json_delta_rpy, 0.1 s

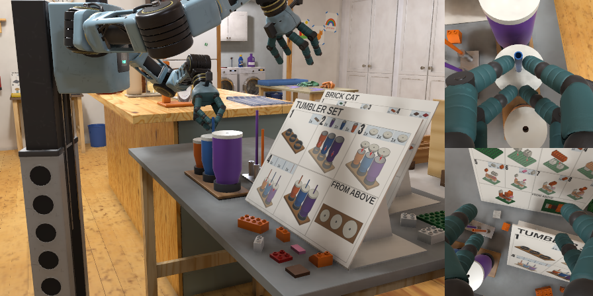R 585 -172 377, 49 35 -80, 58 -82 0, 84, tips 19 -50 131, 19 51 131, -19 50 131, -19 -50 131. L 367 -9 182, 15 -64 -75, -98 -22 -1, 7, tips 19 11 131, 19 -12 132, -19 -9 131, -19 8 131. Base. Camera 323 -1316 386, 6 98 -21, 100 -6 -1

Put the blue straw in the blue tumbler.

{"right": {"grip": 0.76}, "left": {"position": {"x": 0.1, "y": 0.4, "z": 0.7}, "grip": 0.23, "thumb": {"thumb_x": 0.0, "thumb_y": 3.2, "thumb_z": -0.6}, "index": {"index_x": 0.0, "index_y": -2.0, "index_z": -0.6}, "middle": {"middle_x": 0.0, "middle_y": -3.6, "middle_z": -0.1}, "ring": {"ring_x": 0.0, "ring_y": 3.9, "ring_z": 0.0}}}
